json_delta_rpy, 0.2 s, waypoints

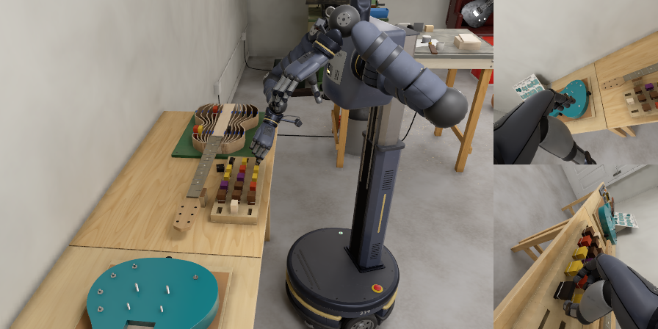R 404 -17 69, 39 -15 -91, 34 94 -1, 21, tips 15 22 124, 15 72 125, 7 43 75, -10 40 66, -21 39 60. L 399 382 463, 0 0 -100, -100 0 0, 96, tips 15 12 123, 21 -106 124, 4 -106 125, -13 -107 122, -28 -104 102. Base. Camera 739 1315 877, -18 -84 -52, -97 23 -3

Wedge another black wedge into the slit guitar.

{"right": {"position": {"x": 0.0, "y": 0.1, "z": -11.8}, "thumb": {"thumb_x": 0.1, "thumb_y": -0.2, "thumb_z": 0.0}, "index": {"index_x": -0.1, "index_y": 0.2, "index_z": 0.0}, "middle": {"middle_x": 0.0, "middle_y": 0.0, "middle_z": 0.1}, "ring": {"ring_x": -0.4, "ring_y": 0.1, "ring_z": 0.0}, "little": {"little_x": 0.3, "little_y": -0.1, "little_z": 0.3}}, "left": {"position": {"x": 0.1, "y": -0.1, "z": 0.0}}}
